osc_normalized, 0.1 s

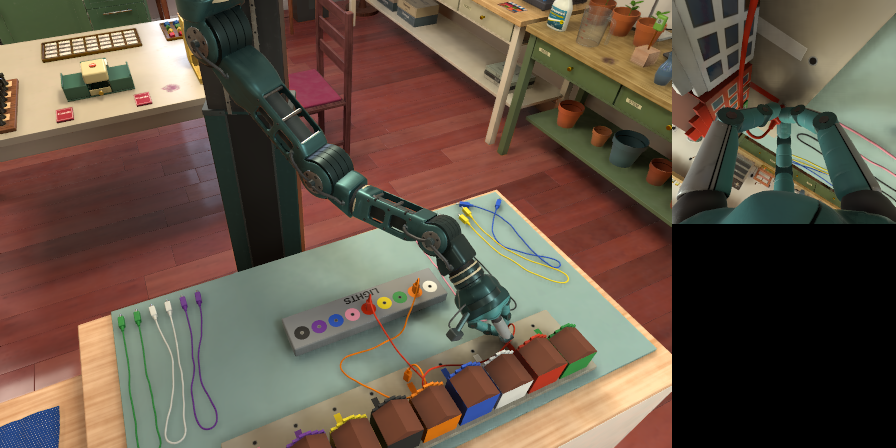R 476 564 895, 7 50 -86, -93 -28 -23, 2, tips 0 -13 151, 1 1 149, -11 7 151. Base. Camera 1017 252 1708, -72 -1 -70, -2 100 0

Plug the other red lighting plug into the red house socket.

[0.000, 0.001, 0.004, 0.000, 0.000, 0.000, 0.72, 0.000, -0.024, 0.007, 0.036, 0.023, 0.008, -0.029, 0.019, 0.010, 0.000, 0.000, 0.000]
